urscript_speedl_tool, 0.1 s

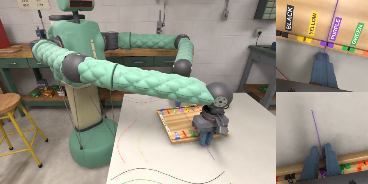R 250 457 433, 0 100 1, -99 0 -17, 13. L 206 456 695, 0 100 1, -99 1 -17, 0. Camera 1295, -1 47 88, 100 2 0

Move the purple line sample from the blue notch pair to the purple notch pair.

speedl(in_tool([0.001, 0.001, 0.000, 0.00, 0.00, 0.00]), a=5) # right
rq_move(210) # right
speedl(in_tool([0.001, 0.001, 0.000, 0.00, 0.00, 0.00]), a=5) # left
rq_move(218) # left
